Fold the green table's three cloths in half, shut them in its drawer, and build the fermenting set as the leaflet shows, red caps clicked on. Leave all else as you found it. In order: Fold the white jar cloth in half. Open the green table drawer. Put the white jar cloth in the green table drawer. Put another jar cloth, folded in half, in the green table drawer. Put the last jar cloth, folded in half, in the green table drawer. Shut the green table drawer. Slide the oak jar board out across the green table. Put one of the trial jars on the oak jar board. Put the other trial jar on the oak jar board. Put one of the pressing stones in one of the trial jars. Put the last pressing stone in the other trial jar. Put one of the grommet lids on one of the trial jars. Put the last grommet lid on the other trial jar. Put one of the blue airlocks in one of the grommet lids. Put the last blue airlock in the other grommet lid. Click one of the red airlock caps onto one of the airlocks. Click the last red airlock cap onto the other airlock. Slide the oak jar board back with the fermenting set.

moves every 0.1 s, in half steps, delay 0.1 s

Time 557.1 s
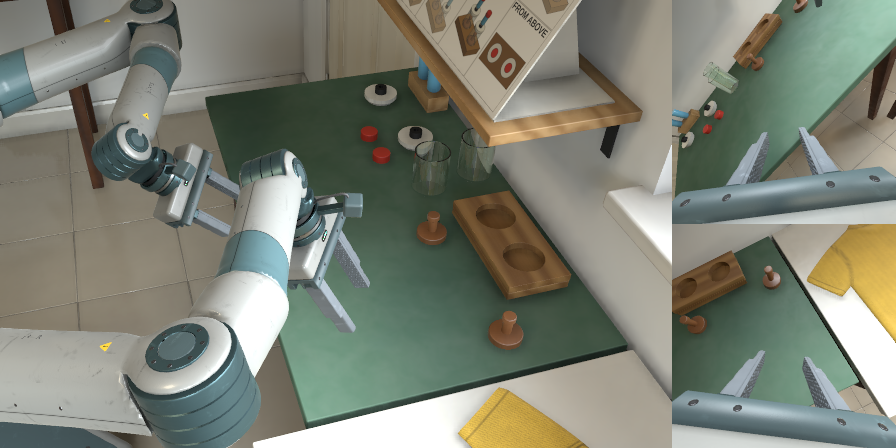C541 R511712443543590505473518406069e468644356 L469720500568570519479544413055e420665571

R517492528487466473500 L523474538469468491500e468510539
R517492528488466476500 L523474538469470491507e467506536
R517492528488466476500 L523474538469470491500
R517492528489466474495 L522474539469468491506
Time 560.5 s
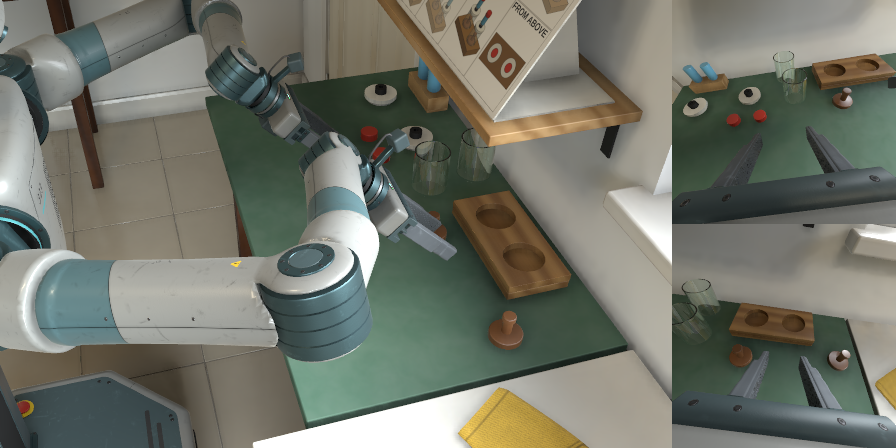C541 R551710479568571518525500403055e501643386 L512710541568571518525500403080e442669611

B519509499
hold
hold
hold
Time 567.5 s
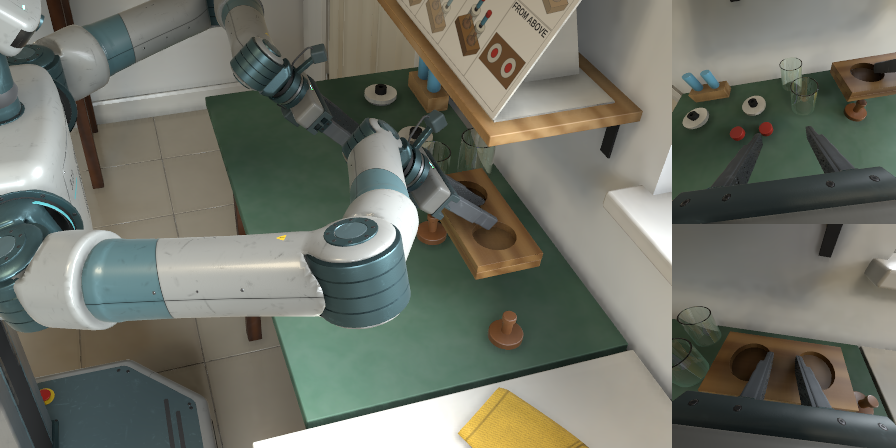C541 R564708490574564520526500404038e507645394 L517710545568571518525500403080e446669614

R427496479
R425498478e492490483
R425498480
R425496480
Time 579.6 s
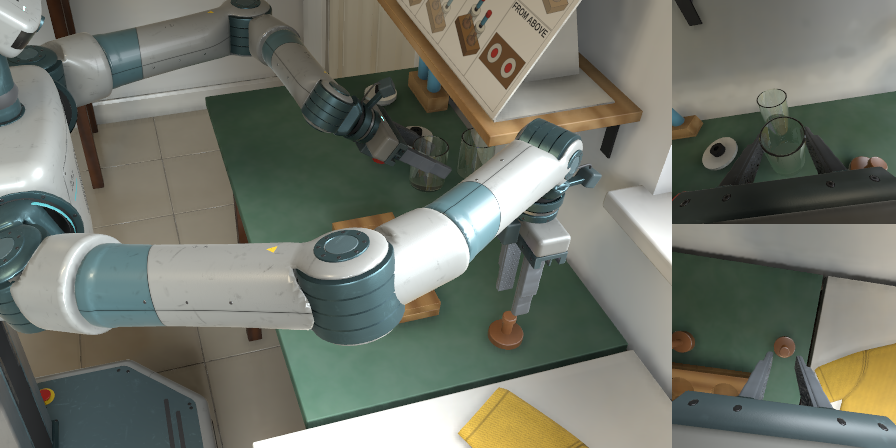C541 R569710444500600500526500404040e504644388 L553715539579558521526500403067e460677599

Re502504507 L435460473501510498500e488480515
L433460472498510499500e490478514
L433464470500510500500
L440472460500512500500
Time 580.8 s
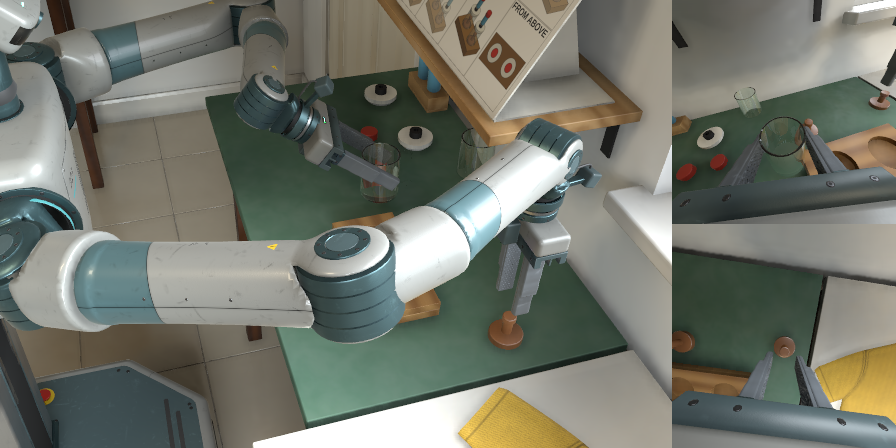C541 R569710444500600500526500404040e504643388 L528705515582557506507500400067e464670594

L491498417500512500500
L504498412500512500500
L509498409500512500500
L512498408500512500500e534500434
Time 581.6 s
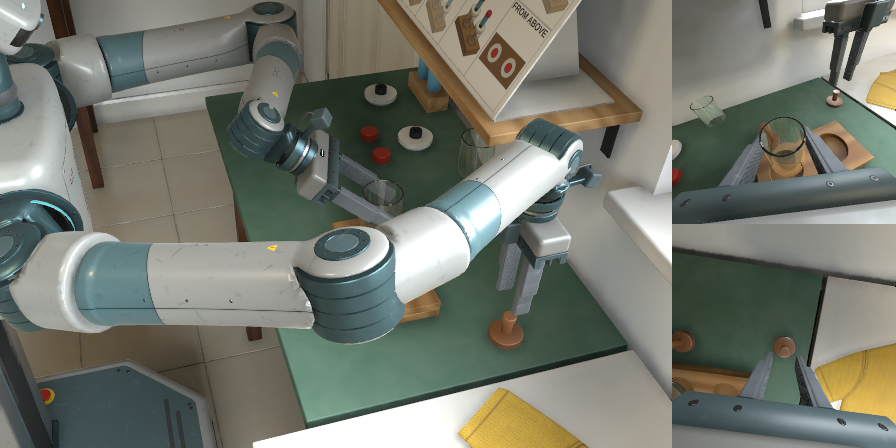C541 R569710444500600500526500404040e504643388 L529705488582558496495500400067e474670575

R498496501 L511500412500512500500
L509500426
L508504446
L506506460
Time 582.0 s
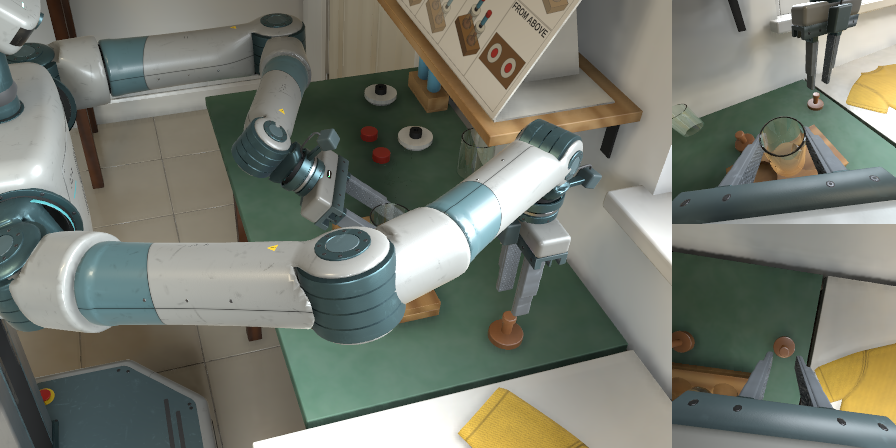C541 R569710444500600500526500404040e504643388 L531706474581558491489500401067e478670565

L505508466e510508471
L506508469e508506471
L506508470e507506473
L504506478e505504481
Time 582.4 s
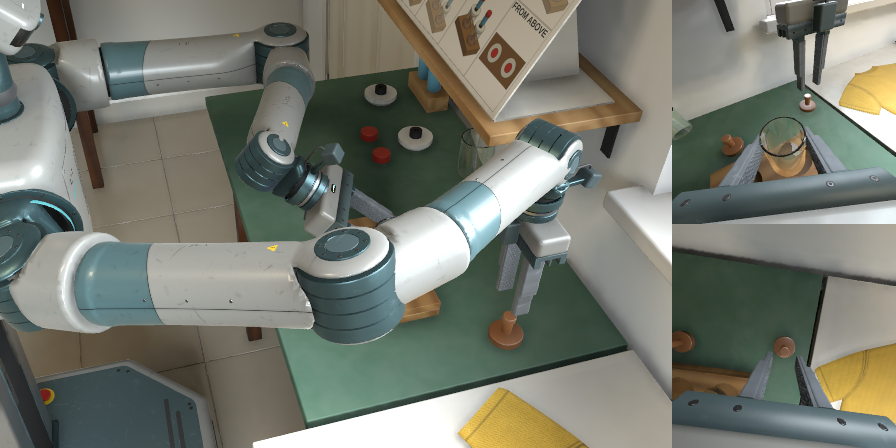C541 R569710444500600500526500404040e504643388 L533708467581558491489500401067e479672558

hold
hold
hold
hold
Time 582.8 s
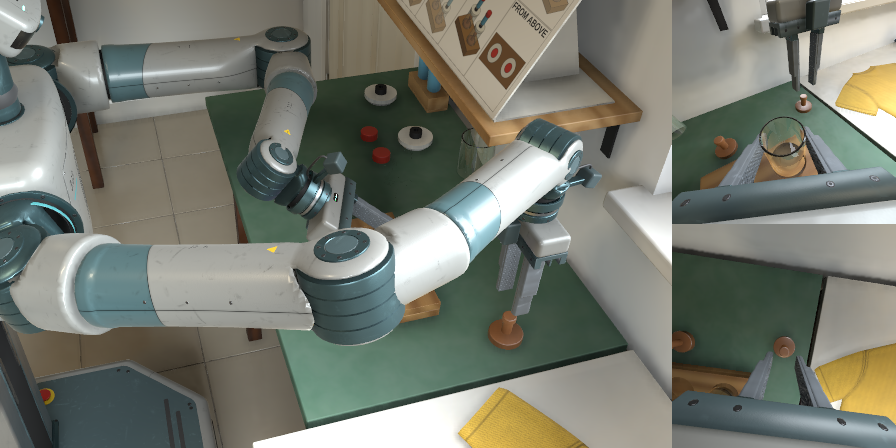C541 R569710444500600500526500404040e504643388 L533709465581558491488500401067e480672556

L498500499
L499502498
L499504498
L499506498
hold
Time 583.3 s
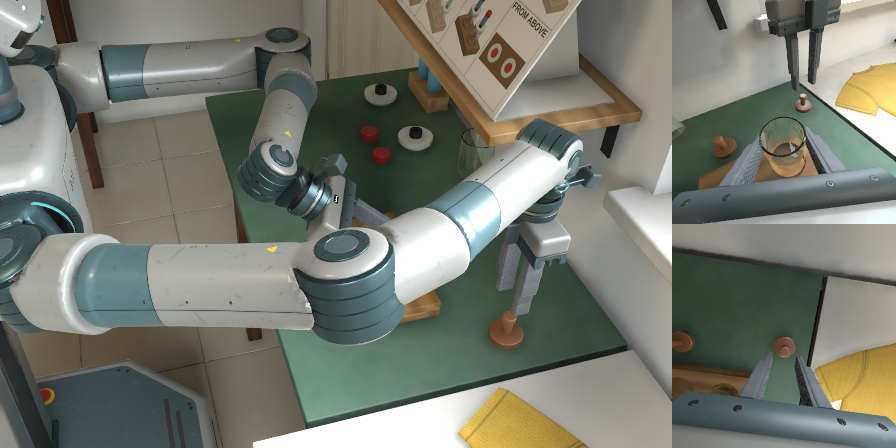C541 R569710444500600500526500404040e504643388 L533710465581558491489500401067e480672556

hold
L496498499
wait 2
L498496501
hold
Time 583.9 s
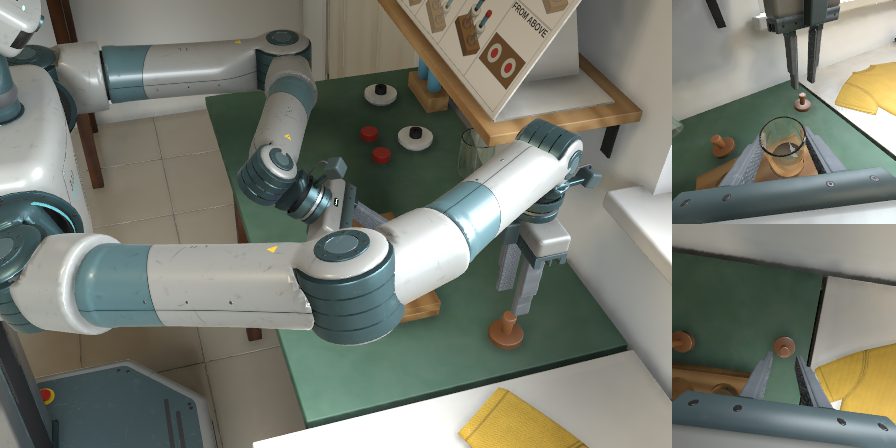C541 R569710444500600500526500404040e504643388 L533711464581558491489500401067e480673555

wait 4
L497500503
L497504503
L498508501
L498508501
L498506501
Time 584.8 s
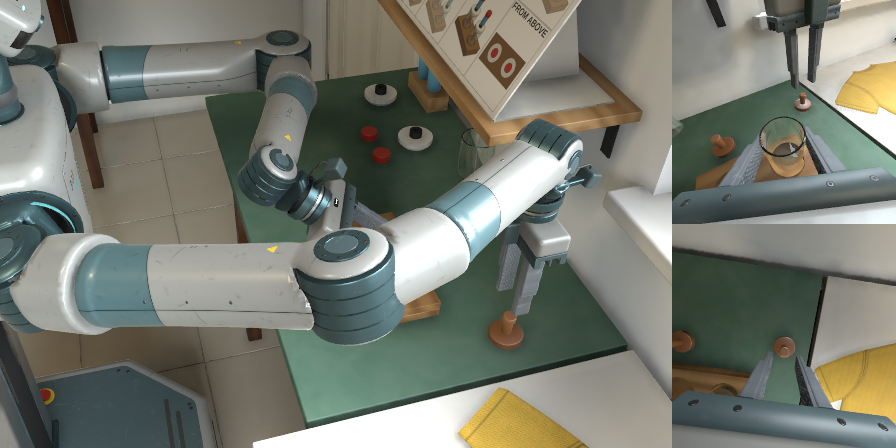C541 R569710444500600500526500404040e504643388 L533711465581558491489500401067e480673555

hold
hold
hold
hold
hold
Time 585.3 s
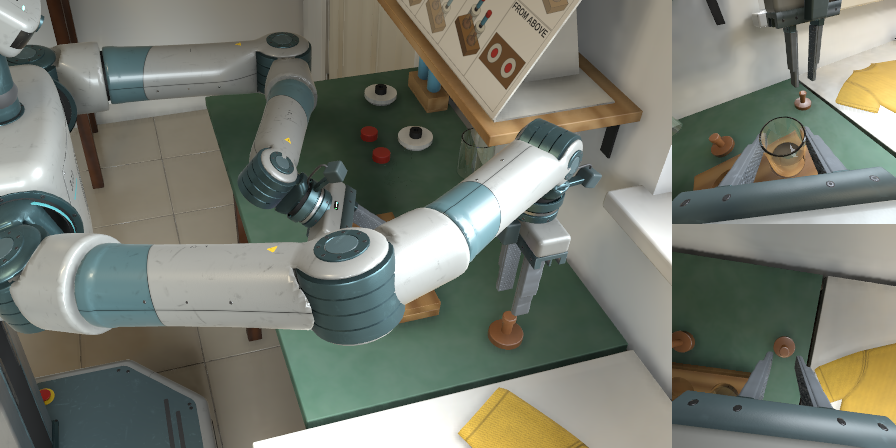C541 R569710444500600500526500404040e504643388 L533712465581558491489500401067e480674555

L498500501
L498504501
L498508501
L498510499
L498506499
hold
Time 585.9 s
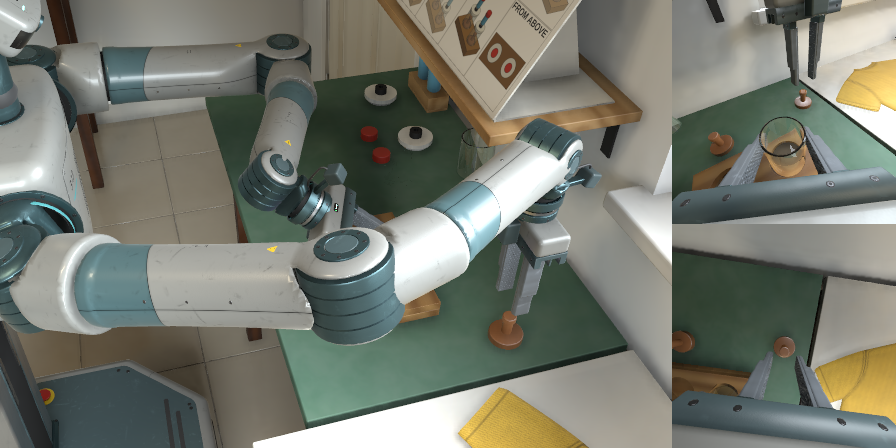C541 R569710444500600500526500404040e504643388 L533714465581558491489500401067e480675555

hold
hold
L498502499
L498504499
hold
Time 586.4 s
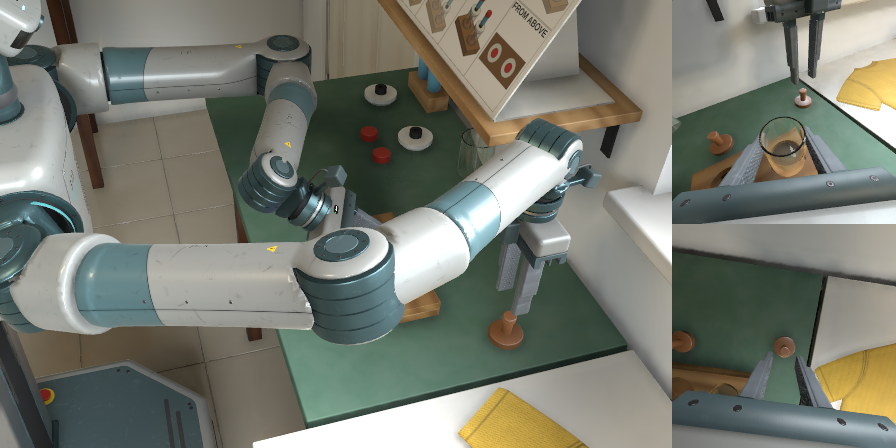C541 R569710444500600500526500404040e504643388 L533714465581558491489500401067e480676555

hold
L498504501
L497506503
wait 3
L499504504500500500518
L499500504
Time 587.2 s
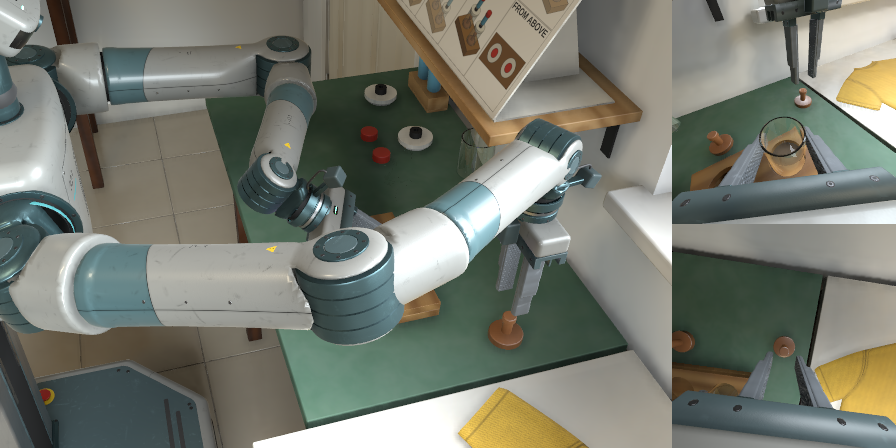C541 R569710444500600500526500404040e504643388 L533715465581557491489500401067e480676555

L499496502
hold
hold
hold
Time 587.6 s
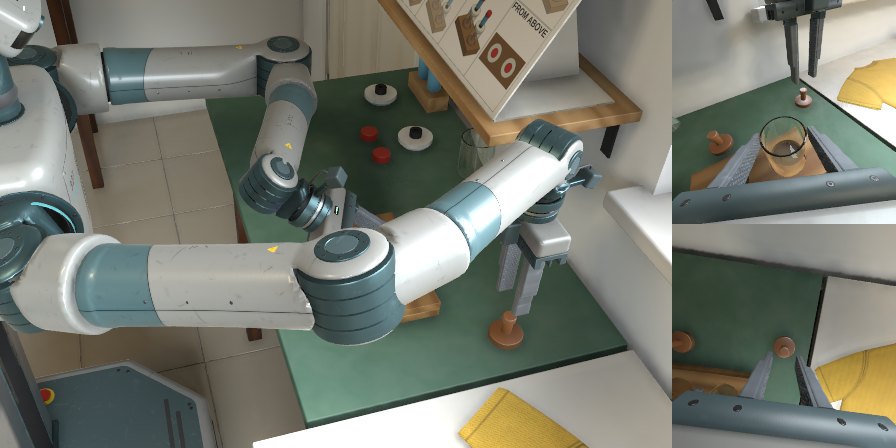C541 R569710444500600500526500404040e504643388 L534715465581558491489500401085e480676556

L498498501
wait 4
L484486504
L470474505e500482508
L459464506
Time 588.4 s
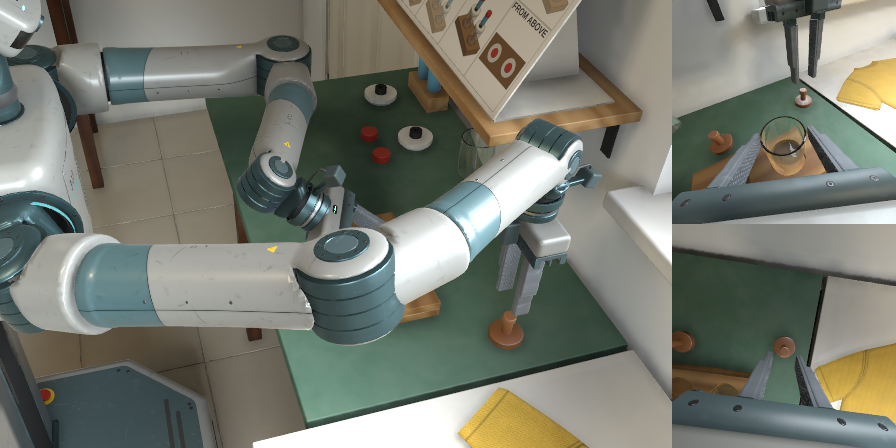C541 R569710444500600500526500404040e504643388 L532713465581557491489500401085e480675556

L455460505
L453460506
L453460506
L453460506
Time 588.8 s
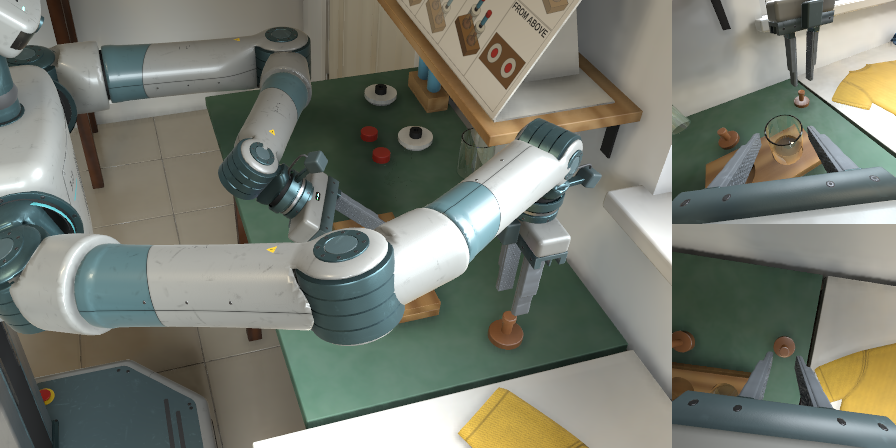C541 R569710444500600500526500404040e504644388 L526708466581557491488500401085e480672556

L455464513
L464472544499496502500e492484531
L475486580499490504500e484488560
L484494609498486506500e476494583
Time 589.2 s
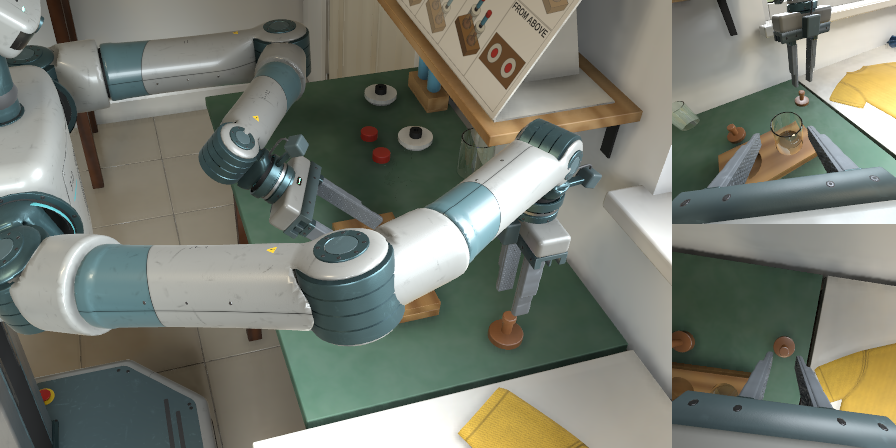C541 R569710444500600500526500404040e504644388 L519703469581558491489500401085e479669557

L486500625500484506503e471502596
L485502628500482506500e466502597
L489502627500482506500
L508502618501484504500
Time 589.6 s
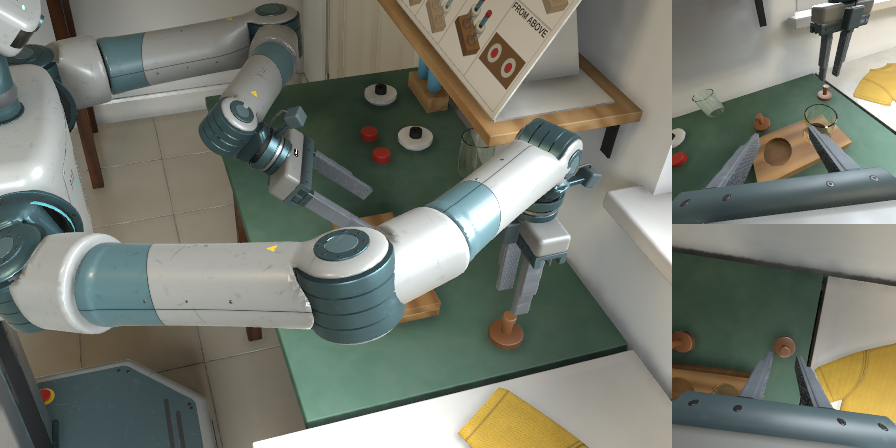C541 R569710444500600500526500404040e504643388 L517703491580561499499499400088e474668575

L532502606502488501500
L549504598501488498500
L556504595501490496500e458508572
L558502594501490496500
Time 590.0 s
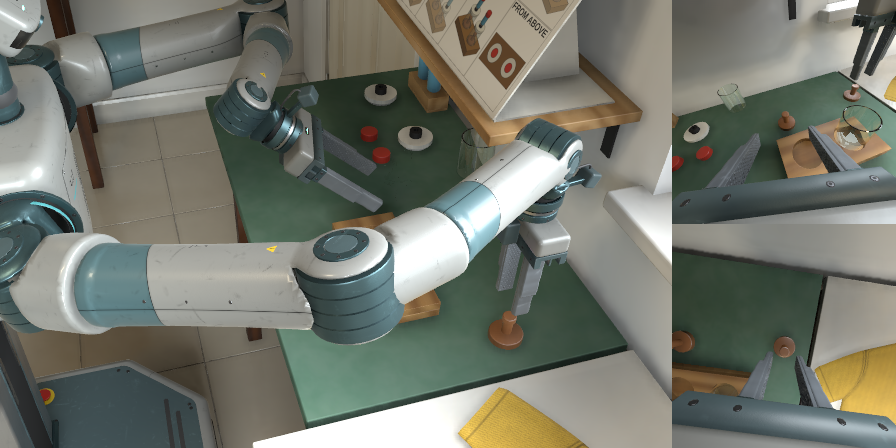C541 R569710444500600500526500404040e504644388 L522704505579561504505500400088e469669585

L560502594501490496500
L560502594501490496500
L560504594501490496500
L558504594501490496500
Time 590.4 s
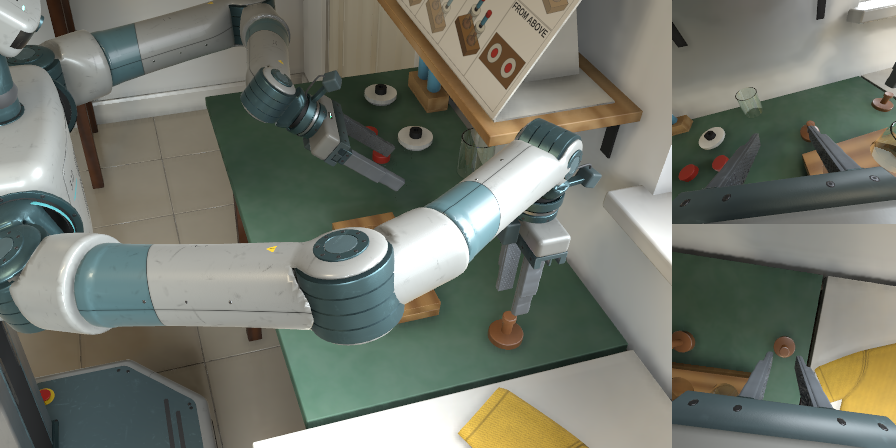C541 R569710444500600500526500404040e504644388 L534705522580559509511500401088e461671598

L559502592501490496500e465510547
L561502592499490496500e466506543
L561502590499492496500
L564506572
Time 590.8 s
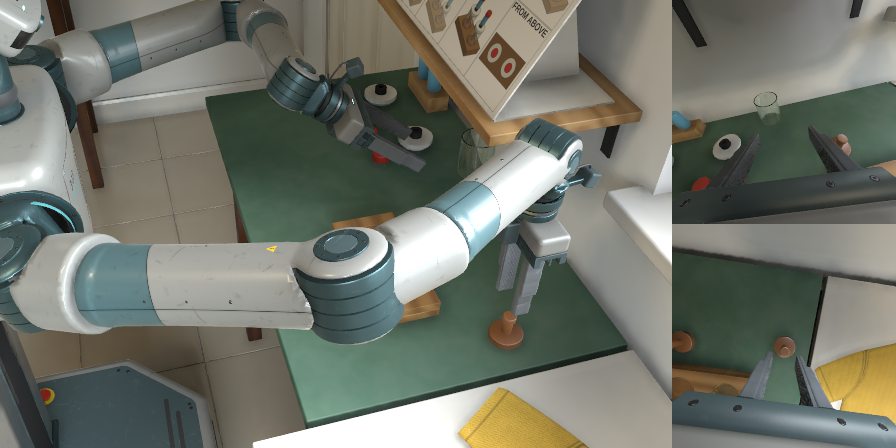C541 R569710444500600500526500404040e504644388 L542705535580558513516500401088e457672603

L569510553501496498500
L573514538
L576516532e512510487
L577516528
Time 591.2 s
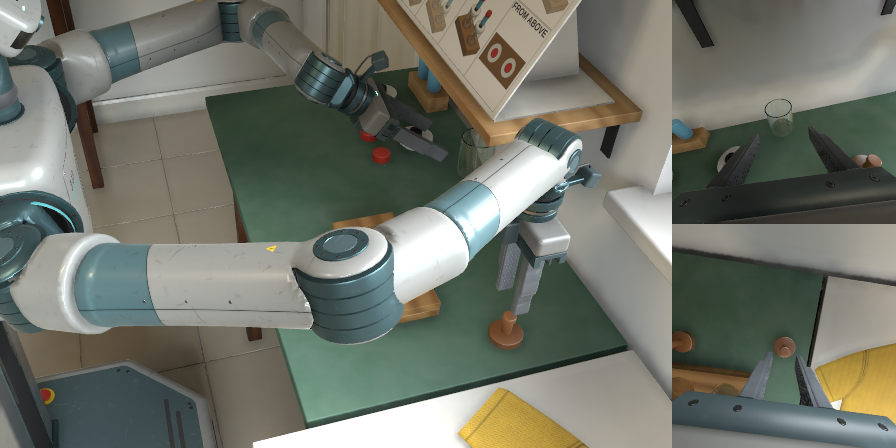C541 R569710444500600500526500404040e504644388 L554707544580558515518500402088e454674606

L571516527
L551510519
hold
L509500504
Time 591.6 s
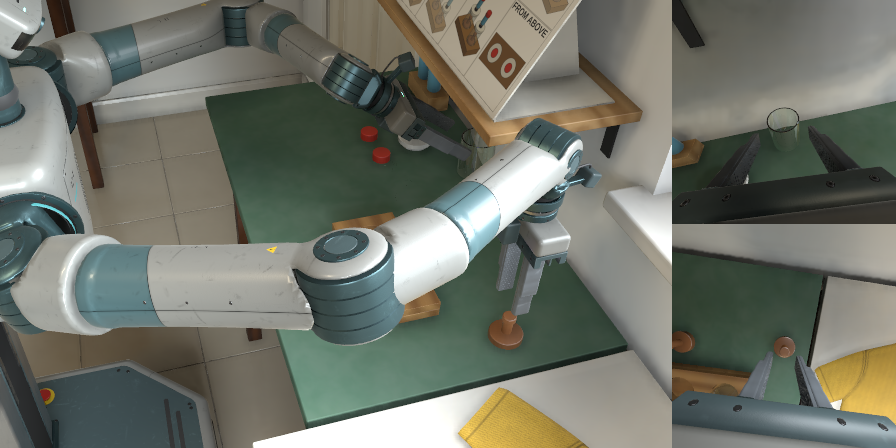C541 R569710444500600500526500404040e504644388 L564710548580558515518500402088e456675604

hold
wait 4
L499498498
hold
hold
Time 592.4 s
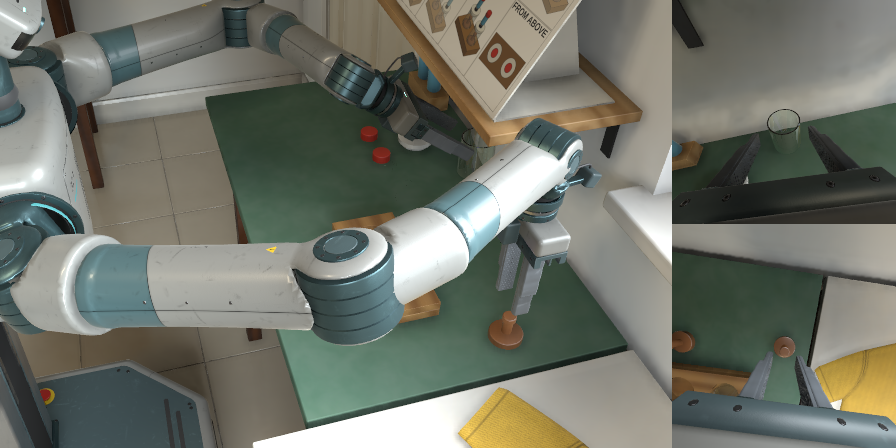C541 R569710444500600500526500404040e504644388 L565710548581557515518500402088e457675603

hold
hold
L510508503
L524516504
L536522505
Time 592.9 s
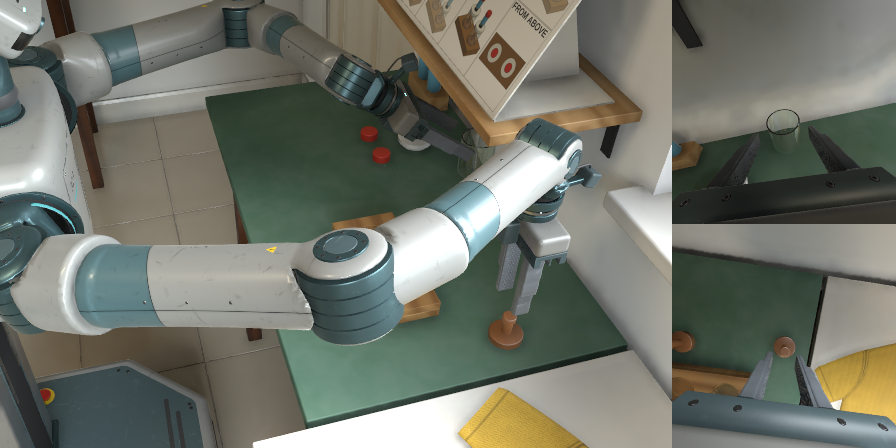C541 R569710444500600500526500404040e504644388 L566710548581557515518500402088e457676603

L540524506
L540524506
L537524508e513514481
L533520507e513512481
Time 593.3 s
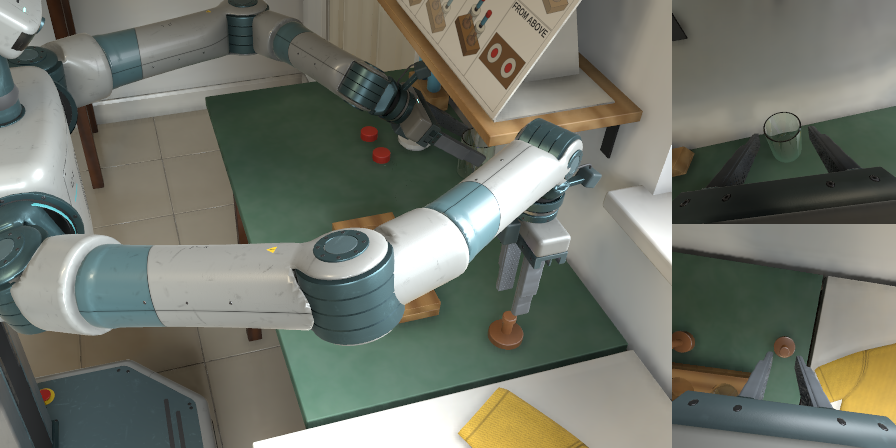C541 R569710444500600500526500404040e504644388 L572714549580558515518500402088e459678600

L528516505e510510484
L521514506e510506486
L517512505e510508486
L512506503
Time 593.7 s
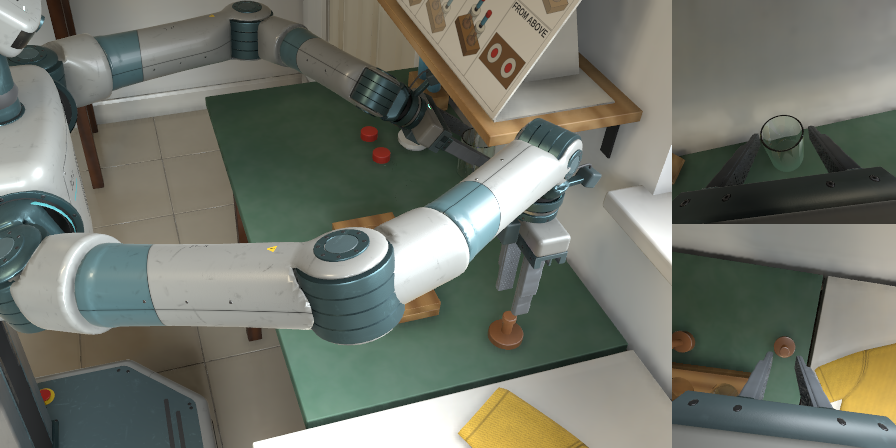C541 R569710444500600500526500404040e504644388 L577718550580558515518500402088e461679598

L506502502
hold
L498498499500500500485
hold
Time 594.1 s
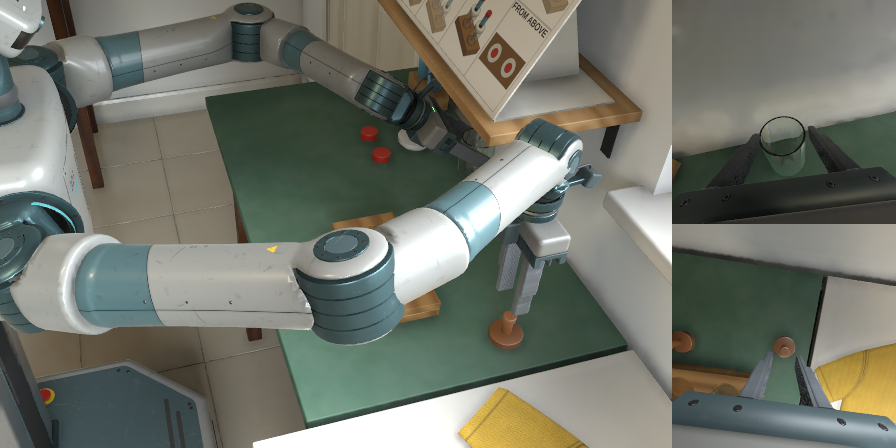C541 R569710444500600500526500404040e504644388 L579719550580557515518500402088e461680597

hold
hold
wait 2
L498498499500500500460
L498498501500500500460
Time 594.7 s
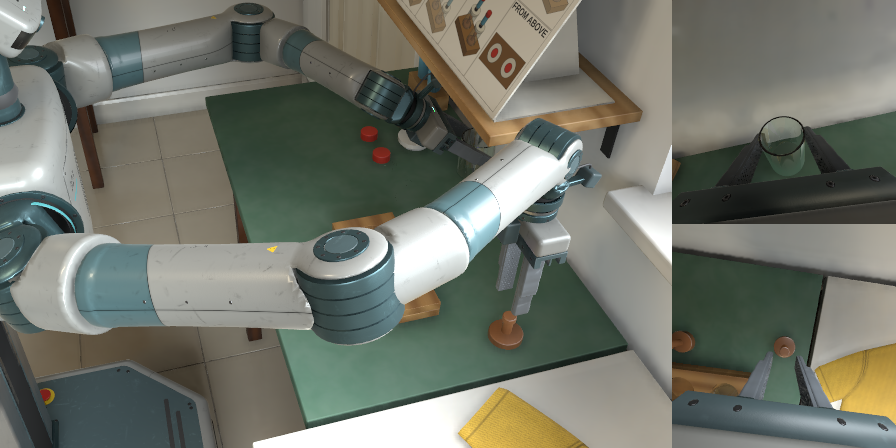C541 R569710444500600500526500404040e504644388 L579719550580558515518500402073e461680597

L498498499500500500490
L498498499500500500490
L498498501500500500490
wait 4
L494490498
L492484498
L488476497
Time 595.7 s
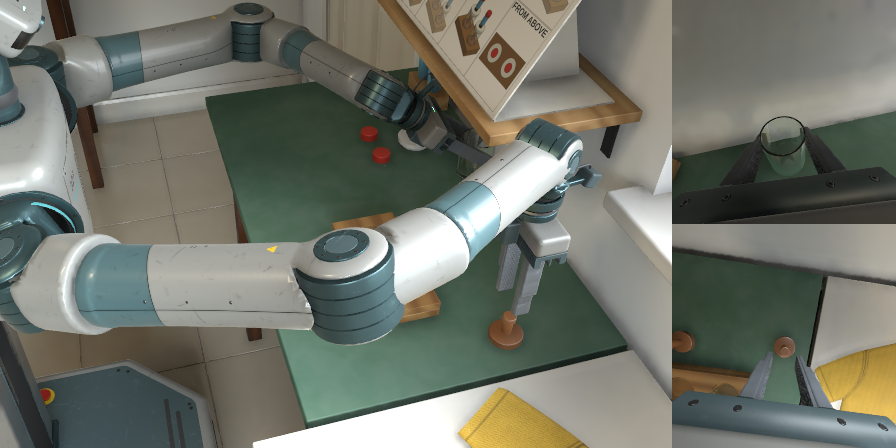C541 R569710444500600500526500404040e504644388 L578719550580558515518500402067e461680597

L483474495
L464474487
L440474476500502500500
L423474470e484488523
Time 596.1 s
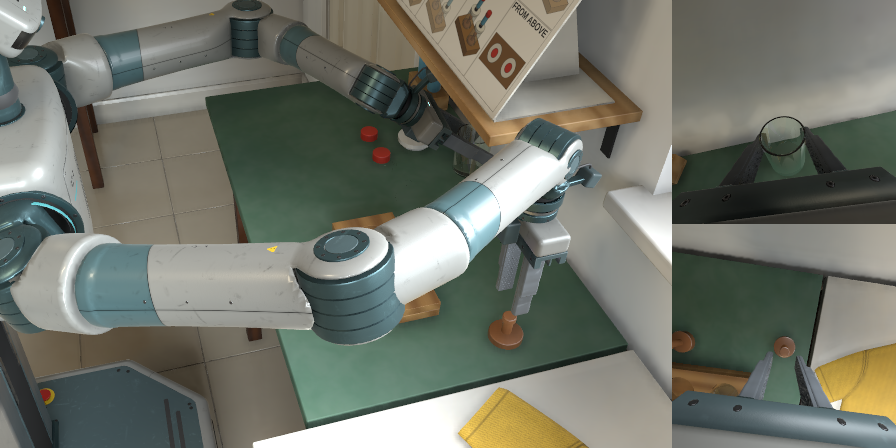C541 R569710444500600500526500404040e504644388 L574715548580558515518500402067e460678599

L415476468500504500500e481490524
L412476465e484486521
L412478465e488490515
L413478463500502500500e491492512
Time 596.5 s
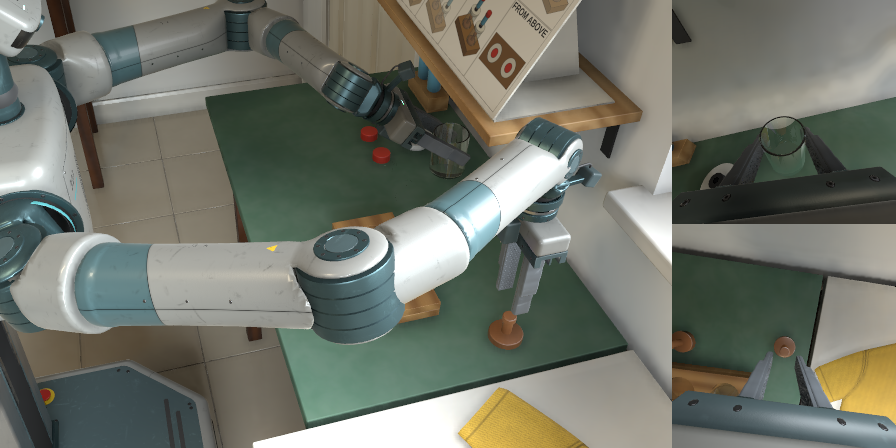C541 R569710444500600500526500404040e504643388 L562712543581557514516500401067e458676602

L413478463e490490514
L413476463500502500500
L413478463500504500500
L421482455
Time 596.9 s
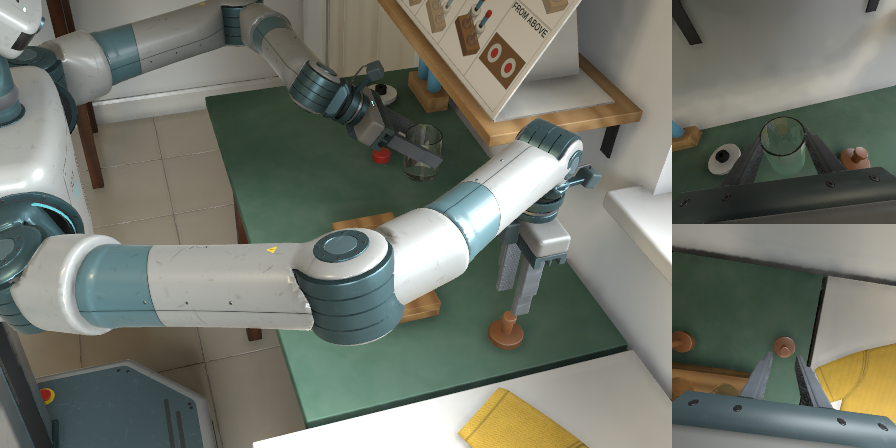C541 R569710444500600500526500404040e504644388 L549708537581557513515500401067e456675604

L429486446500504500500
L438490438500506500500e520492478
L440490437500506500500
L442492435500506500500
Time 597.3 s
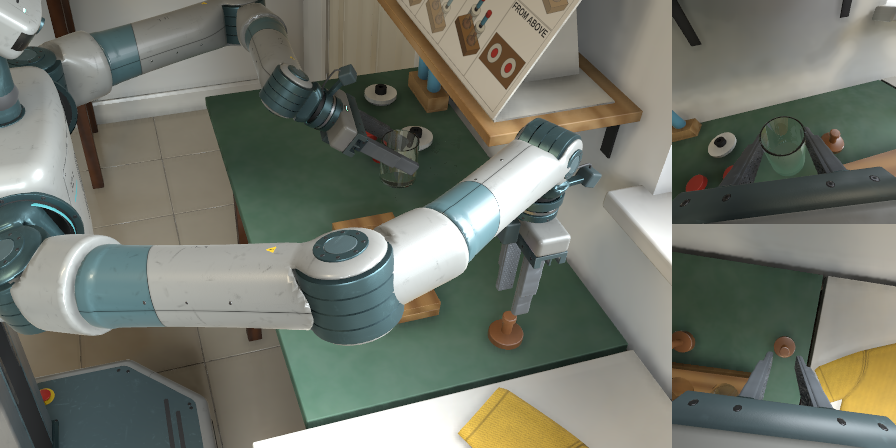C541 R569710444500600500526500404040e504644388 L538707529581557510513500401067e457674603

L442490435500506500500
L442490435500506500500
L444492436500506500500
L458496431500506500500e533496453
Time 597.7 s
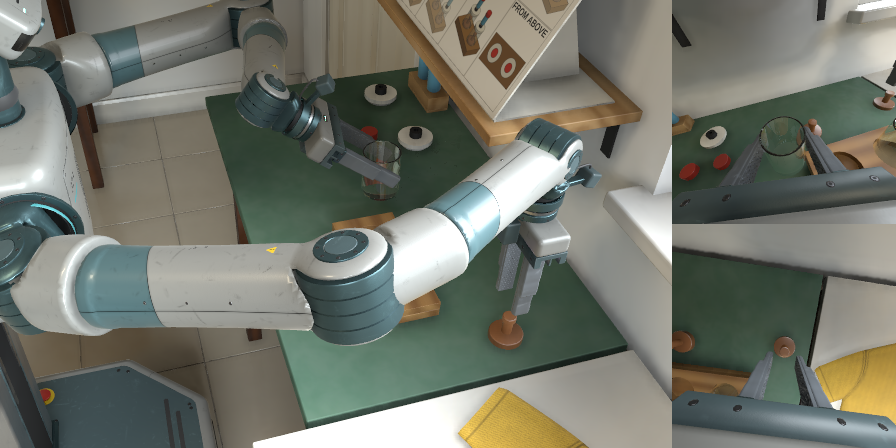C541 R569710444500600500526500404040e504644388 L528705517582557507509500400067e463672596

L475500429500506500500e535498447
L489502425500506500500e536502443
L495504424500506500500e536502441
L496504422498508499500
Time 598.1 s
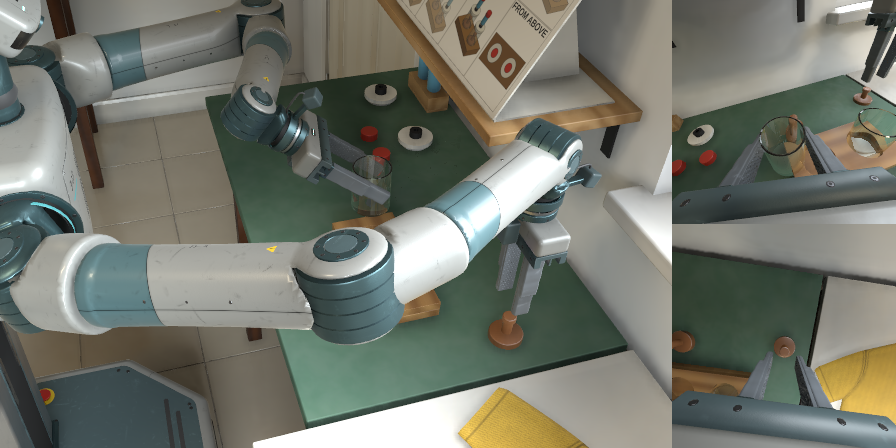C541 R569710444500600500526500404040e504644388 L525706505582557505506500400067e469672586

L496502427
L497506441500506500500
L500510459
L502514469500502500500
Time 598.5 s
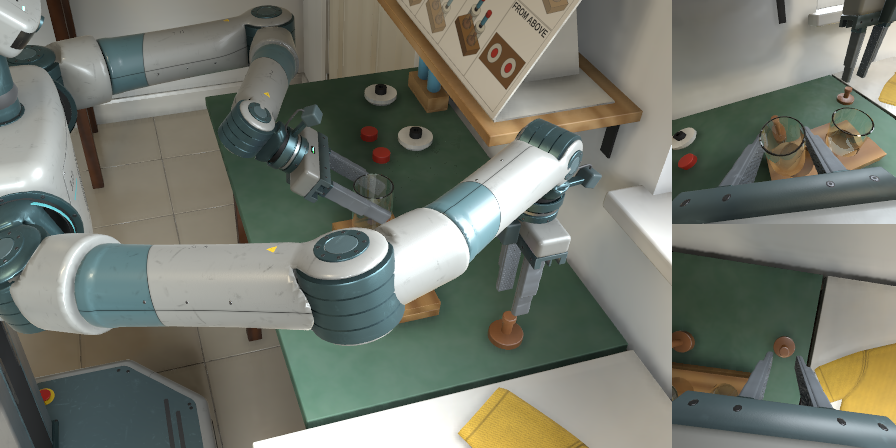C541 R569710444500600500526500404040e504644388 L525707496582557502503500400067e472673579

L502514478
hold
hold
L499500498
